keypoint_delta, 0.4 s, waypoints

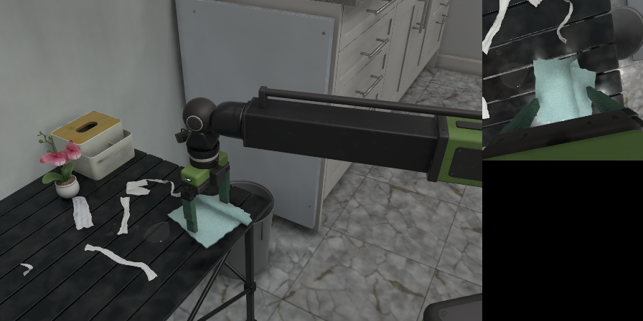R -92 681 792, 0 100 0, 57 0 82, 110. Camera 1208, -1 56 83, 100 2 0

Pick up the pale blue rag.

R500503500
